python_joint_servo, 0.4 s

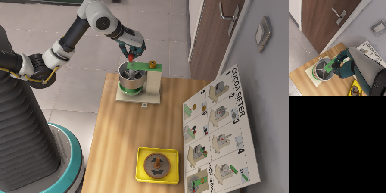R joints 34 -5 104 -10 -101 4, 550 -215 230, 0 1 -100, 99 -13 0, 15, tips 15 32 124, 24 64 126, 6 62 125, -10 42 56, -22 42 51. Torso joints 404. Base. Camera 245 -879 924, 30 53 -79, 90 -44 4
arm.servo_j([0.600, -0.094, 1.819, -0.170, -1.759, 0.074])
arm.gripper.move(0.015)
arm.move_thumb(0.015, 0.032, 0.124)
arm.move_index(0.024, 0.064, 0.126)
arm.move_middle(0.006, 0.062, 0.125)
arm.move_ring(-0.010, 0.042, 0.056)
arm.move_little(-0.022, 0.042, 0.051)
torso.move(0.404)
base.move(0.000, 0.000, 0.000)

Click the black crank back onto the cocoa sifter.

arm.servo_j([0.596, -0.110, 1.790, -0.193, -1.727, 0.069])
arm.gripper.move(0.000)
arm.move_thumb(0.017, 0.044, 0.121)
arm.move_index(0.022, 0.056, 0.123)
arm.move_middle(0.006, 0.058, 0.123)
arm.move_ring(-0.010, 0.043, 0.056)
arm.move_little(-0.021, 0.042, 0.051)
